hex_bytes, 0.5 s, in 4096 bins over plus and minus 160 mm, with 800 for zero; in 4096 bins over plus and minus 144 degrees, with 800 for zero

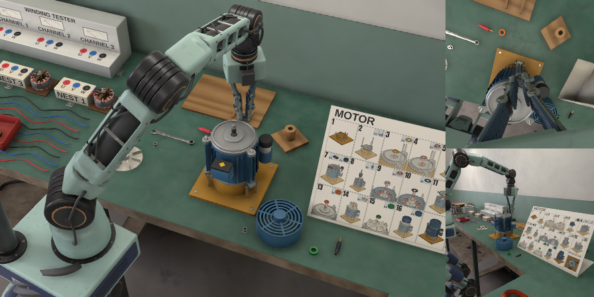R 31 1153 1224, 0 100 0, 98 0 18, 10. Camera 1358, -2 73 69, 100 2 0

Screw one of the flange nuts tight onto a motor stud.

8098007FA7FF800808FF8
